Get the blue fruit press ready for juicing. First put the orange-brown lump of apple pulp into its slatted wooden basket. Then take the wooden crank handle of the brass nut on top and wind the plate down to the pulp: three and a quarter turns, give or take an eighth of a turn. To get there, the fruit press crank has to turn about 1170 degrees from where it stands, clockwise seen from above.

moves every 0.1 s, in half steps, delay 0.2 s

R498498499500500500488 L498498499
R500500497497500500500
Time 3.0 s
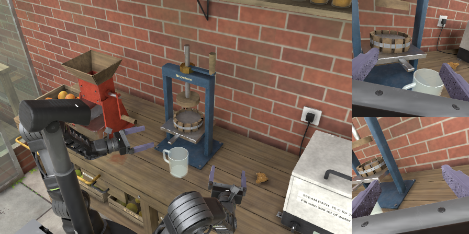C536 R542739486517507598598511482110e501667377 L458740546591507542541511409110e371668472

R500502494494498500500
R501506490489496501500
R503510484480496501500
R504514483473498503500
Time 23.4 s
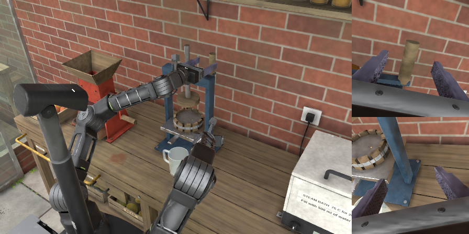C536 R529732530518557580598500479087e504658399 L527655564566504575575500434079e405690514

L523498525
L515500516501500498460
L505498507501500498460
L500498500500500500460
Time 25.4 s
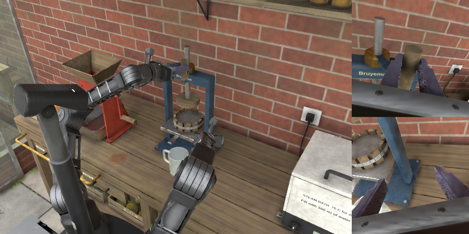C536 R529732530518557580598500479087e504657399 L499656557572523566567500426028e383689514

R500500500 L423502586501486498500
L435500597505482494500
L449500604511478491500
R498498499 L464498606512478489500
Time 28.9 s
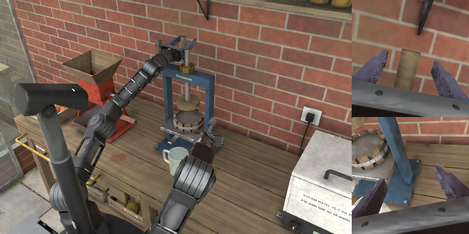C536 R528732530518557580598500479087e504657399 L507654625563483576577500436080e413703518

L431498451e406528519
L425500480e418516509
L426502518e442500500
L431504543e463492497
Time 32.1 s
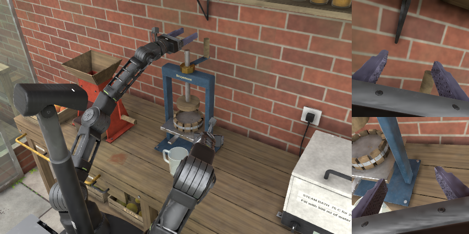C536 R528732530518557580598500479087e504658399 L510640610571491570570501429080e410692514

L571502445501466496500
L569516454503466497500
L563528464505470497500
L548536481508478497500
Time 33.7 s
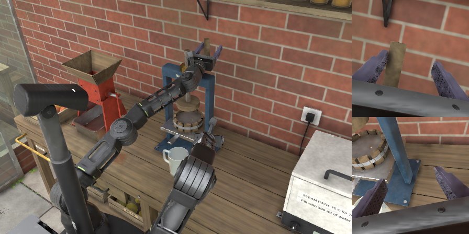C536 R528732530518557580598500479087e504658399 L535656606544480587589501455080e439698501

L539498465492524506500
L533496462490518505500
L522496466492510506500
L506498478492502506460
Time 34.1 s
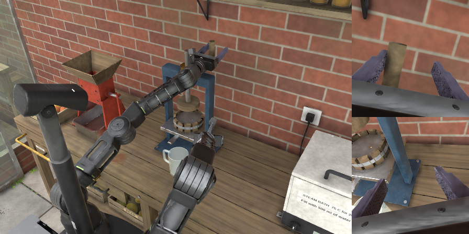C536 R528732530518557580598500479087e504658399 L542655601559486580581500441080e437697502

L488498492493498505460
L477498502497498503460
L472496508499498502500
L478498507500498500460
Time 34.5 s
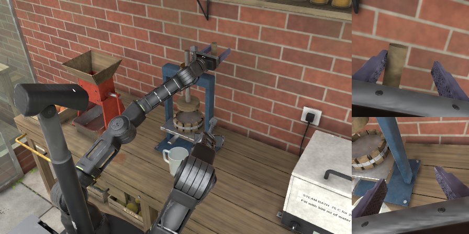C536 R529732530518557580598500479087e504658399 L543655597560493579580500440076e438694500

L489498501500500500460
L496498499500500500460
L498498496500500500460
L501498493500500500464
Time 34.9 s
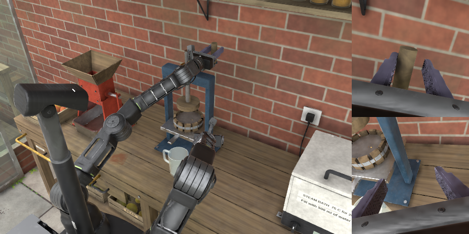C536 R529732530518557580598500479087e504658399 L540655599560493580580500440040e433693503

hold
hold
hold
L503500484499498502500
L505500467497494503500
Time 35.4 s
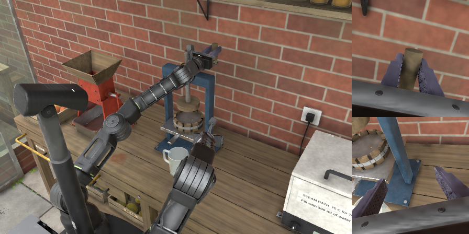C536 R528732530518557580598500479087e504658399 L539655599559493580580500440028e433693503

L503500442495490503500e492490501
L497500418492486506500
L483502406489484506500
L472502404489486506500
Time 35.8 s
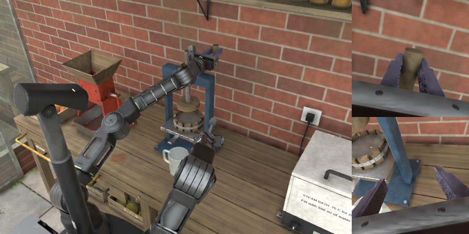C536 R529732530518557580598500479087e504657399 L540655593557496582582500443028e431692504

L458502408488488508500
L446500413488492508500
L431500421488494508500
L417500434488496508500e421444484
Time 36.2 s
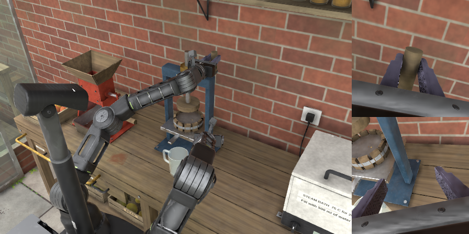C536 R529732530518557580598500479087e504657399 L534655574549506587587500451028e424684503

L407500451488498508500e404428464
L401500467485502508500e395438459
L396502489485506508500
L397502509487512509500
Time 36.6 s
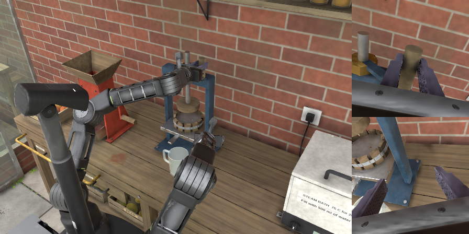C536 R529732530518557580598500479087e504657399 L518656559549518586587500450028e405672500

L397504527487512509500
L404504544491514508500e414510492
L409504562495514503500
L416504578499512502500
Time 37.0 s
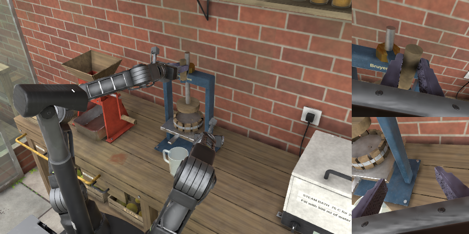C536 R528732530518557580598500479087e504657399 L498656557558530576580500440028e381666492

L433502587504514495500
L443502599508512491500
L462500599512512486500
L475500605513508485500
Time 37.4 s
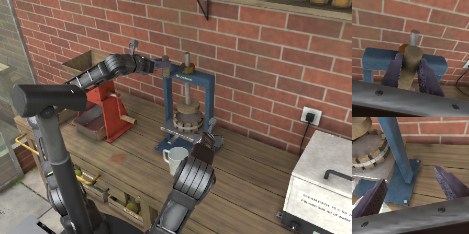C536 R528732530518557580598500479087e504658400 L481656569567531567571500429028e365675498

R501500498 L492498604512506486500
L506498606513500485500
L523498605513494485500
L537498598513492485500
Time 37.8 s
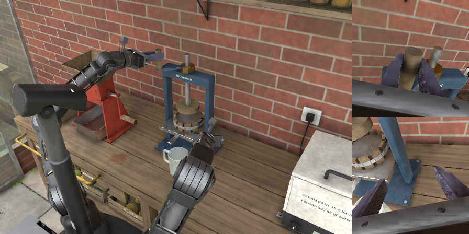C536 R528732530518557580598499479087e504658399 L475656590577518561562500422028e364689509

L553496591513488485500
L562496581512486486500
L571496567512484486500
L578496554512482486500
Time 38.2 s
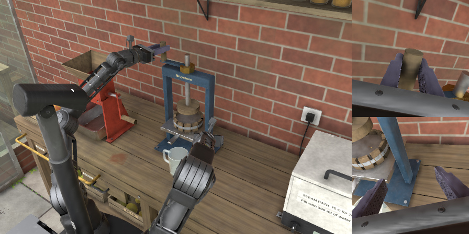C536 R528732530518557580598499479087e504658399 L483655611577503564564500423028e378697517

L579498537513482488500
L574496522512484489540
L557498507509488492540
L538498499507492495540
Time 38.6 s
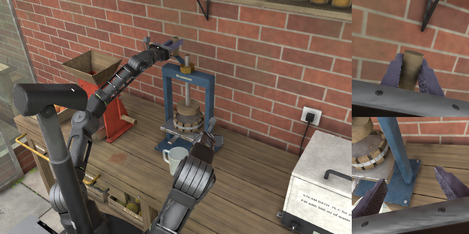C536 R528732530518557580598499479087e504657399 L499654624568489573573500432028e400698519

L522500493503496500540
L508500494500498500540
L500500497500500500536
hold
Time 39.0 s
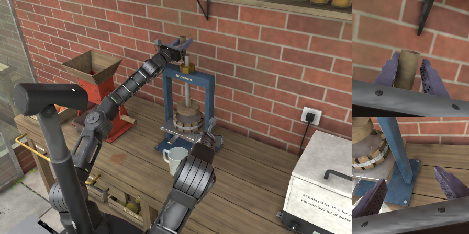C536 R529732530518557580598500479087e504657399 L507654625563483576577501436043e411699517

hold
R500498497
hold
hold
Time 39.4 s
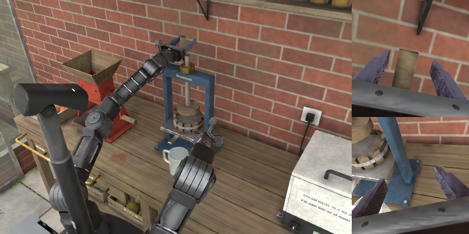C536 R528732530518557580598500479087e504657399 L508654626563483576577500436079e412699517

R498500499
hold
hold
L485498484
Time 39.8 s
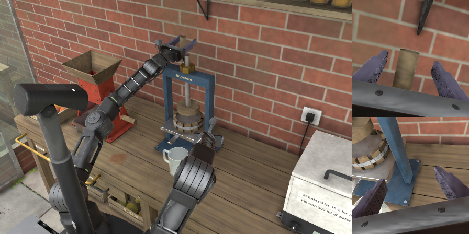C536 R528732530518557580598500479087e504657399 L507654626563483576577501436079e411699517

L467498468
L446498453
L434500451
L428500480
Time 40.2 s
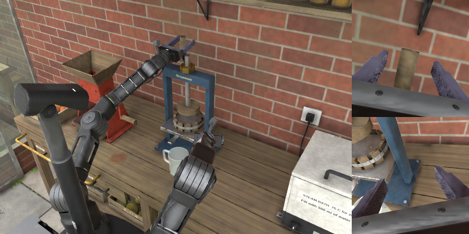C536 R529732530518557580598500479087e504657399 L504654623563483576577501436079e404700519

L427502517
L431504543
L440506554e488490495
L477502551
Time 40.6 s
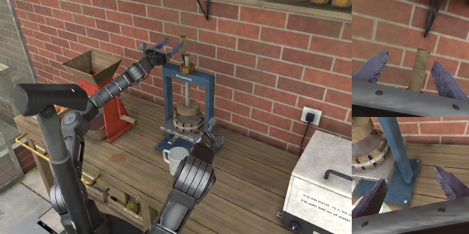C536 R528732530518557580598500479087e504658399 L489654619563483576577501436079e385700519

L517498541
L546492524
L557494510500500500500
L565498495500504500500
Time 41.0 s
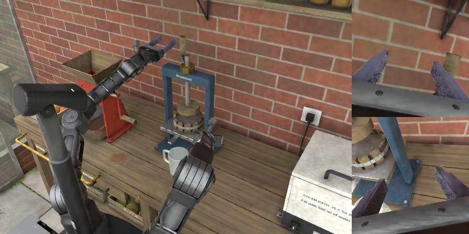C536 R528732530518557580598499479087e504658399 L483656631563483576577500436079e389697518

L568498485500508500500
L573498474500512500500
L574496461500514500500
L570496450502514501500
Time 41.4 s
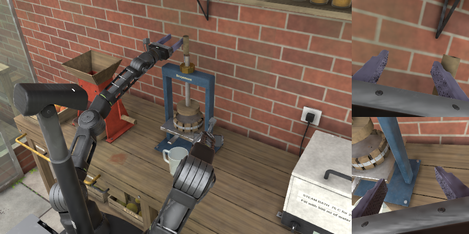C536 R528732531518557580598499479087e504658399 L495655633564483575576500435078e406699518

R500498494 L555496455503512500500
L541500464501510498500
L532502472503510497500
L522502477503508497500
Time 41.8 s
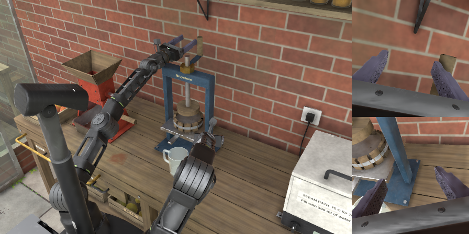C536 R529732530518557580598500479087e504657399 L510655626570482569570500429079e418701515

R500498497 L516502482501506498500
L510500485501506498500
L505500488
L492496491
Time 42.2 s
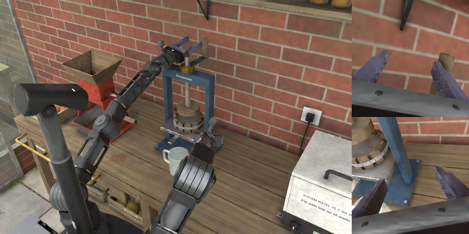C536 R528732530518557580598500479087e504658399 L516655622573480565566500425079e419702515

L481494489499502502500
L466484481495504506500
L457470473494506510500
L466464460492500512500
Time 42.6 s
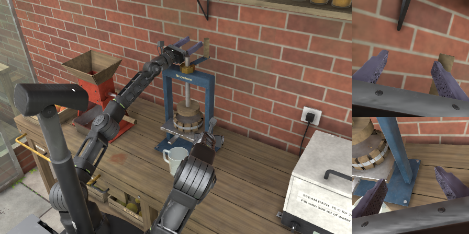C536 R529732530518557580598500479087e504658399 L515655621575480563565500424079e416703517

L484468452491492511500
L502482454493486508500
L517492462497482503500
L524496463498482499500
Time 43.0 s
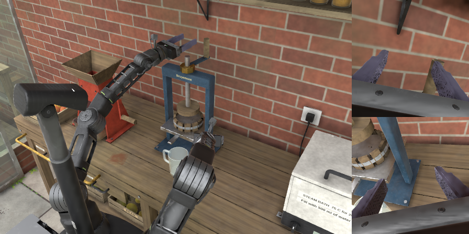C536 R528732530518557580598500479087e504658399 L508648614575490565565501424079e403693516

L534498458498478499500
L553500451498470499500
L567498447503466497500
L569504457504466495500
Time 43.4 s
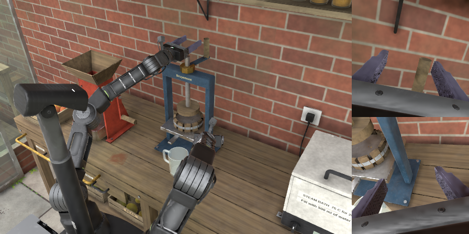C536 R528732530518557580598500479087e504658399 L514648606565492575576501435079e404684511

L562510474504470495500
L549516492505478497500
L532522506508486497500
L516524519508494497500
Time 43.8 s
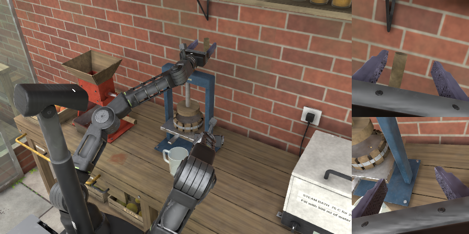C536 R529732530518557580598500479087e504658399 L528649598545488589589500455079e426687504

L505520528508500497500
L497516531508504497500
L494512529
L496506520501504498500
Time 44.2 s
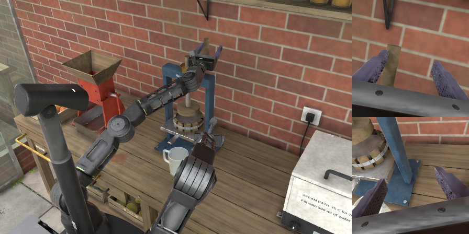C536 R529732530518557580598500479087e504658399 L534654602539482590592500460079e437694500

L503500505
L505498497500506500500
L515500489499512502500
L523498486496520502500
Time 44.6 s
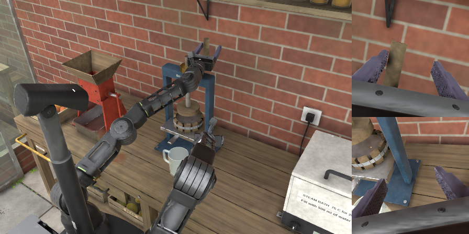C536 R529732530518557580598500479087e504658399 L534656607541480589591500458079e440697500

L535498475493526505500
L537498466492524506500
L533496462492518506500
R498498499 L522496466493510505500
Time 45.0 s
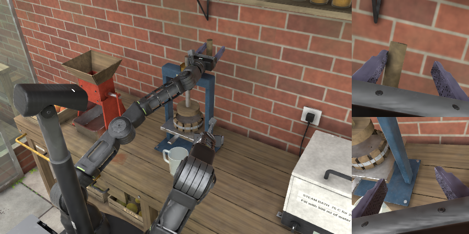C536 R528732530518557580598500479087e504658399 L539656604553483583584500446079e437696501

L508498475493504505460
L491500492493500505460
L480498501496498505460
L475496505499498502460
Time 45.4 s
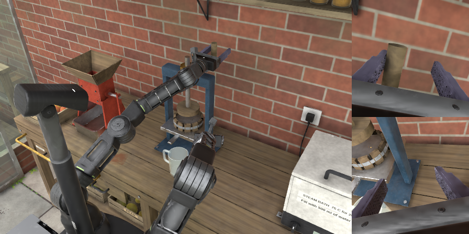C536 R529732530518557580598500479087e504658399 L544655597561490579579500439079e437694500

L478496504500498500460
L486498501500498500460
L493498499500500500460
L498498496500500500463
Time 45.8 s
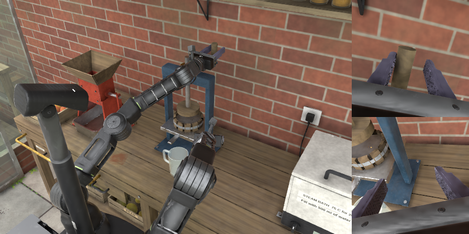C536 R529732530518557580598500479087e504658399 L540655598560493580580500440046e433692502

hold
hold
L502500489499498502500
L504500477497494503500
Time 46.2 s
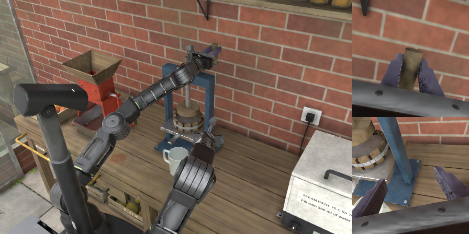C536 R528732530518557580598500479087e504658399 L539655599559493580580500440028e432692503

L502500452495486503500
L499502425492480506500
L488502407488478508500
L476502402486480509500
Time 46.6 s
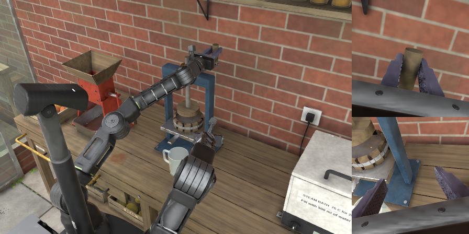C536 R529732530518557580598500479087e504658399 L540655595556496583583500444028e432690502

L461502405486484507500
L448502410486488507500
L435500420485490508500
L421500429485492508500e434446482
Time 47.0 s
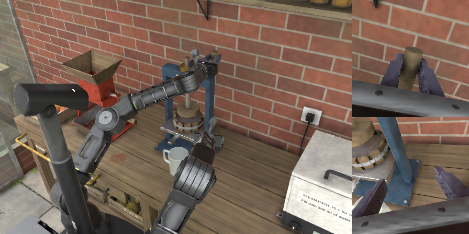C536 R529732530518557580598500479087e504658399 L535656575545507589589500455028e427681498

L411500444485496508500e414438471
L404500462485504508500e400446472
L401502480484510510500
L402502497484516510500e391476479
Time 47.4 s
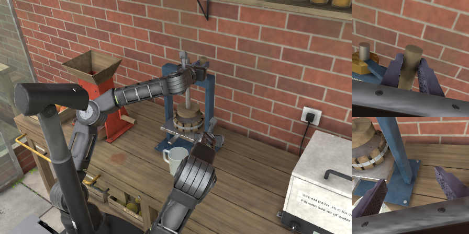C536 R529732530518557580598500479087e504657399 L519656560542520589590500457028e411669495

L406504514487518509500e399484476
L414504529489520506500e411490471
L419506541492520506500
L419506557495516503500
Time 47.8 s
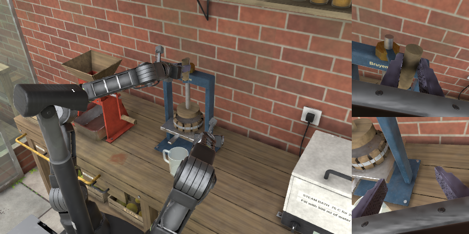C536 R528732530518557580598500479087e504657399 L500656557553533578583500444028e386663489

L423506574500514500500
L431504589504516495500
L439502604509512489500
L461502606513510485500
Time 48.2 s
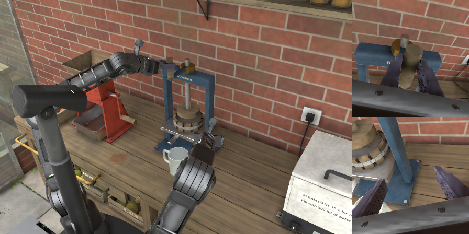C536 R528731530518557580598500479087e504658400 L485656564566537566571500429028e370665487

L476500607514508483500
L495498607514504483500
L509498606514498483500
R501500498 L524496603514492483500
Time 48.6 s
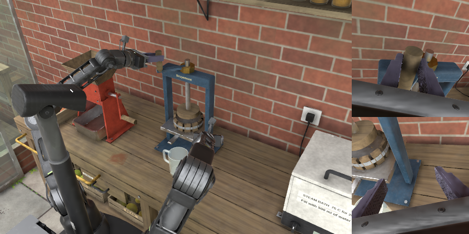C536 R528732530518557580598499479087e504658400 L475656585576525560562500422028e363680501

L540496598514492483500
L552496590513488485500
L562498578513488485500
L573498566514484483500
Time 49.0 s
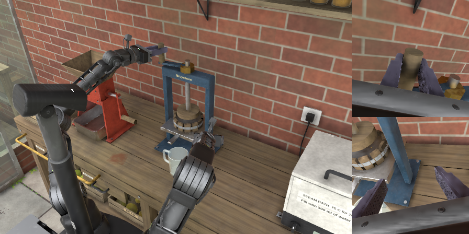C536 R528732530518557580598499479087e504658400 L480656607578508562563500422028e374690513

L579498555516482485500
L579498540513480488500
L573498523512484489540
L554498507509488492540
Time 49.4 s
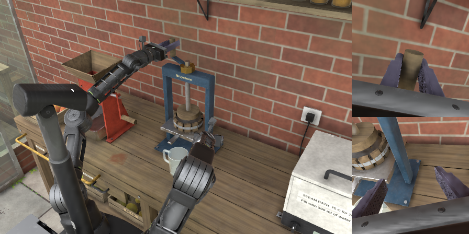C536 R528732530518557580598499479087e504658399 L495655622571492570570500429028e394693517

L534498498507492495540
L514498496504496498540
L501498496501498498538
L498498496500500500500
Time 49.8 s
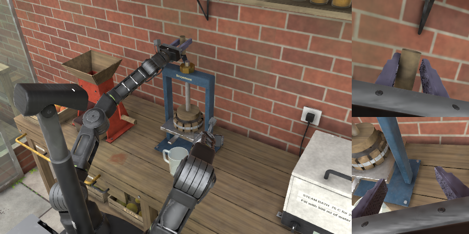C536 R529732530518557580598500479087e504658399 L507654626563483576577500436041e410695515

hold
R500500497
hold
hold
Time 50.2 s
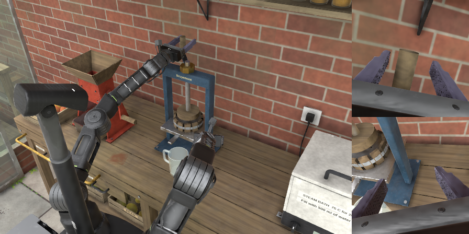C536 R528732530518557580598500479087e504658399 L507654626563483576577500436077e411695515

hold
hold
Le503512505
hold
Le505518507
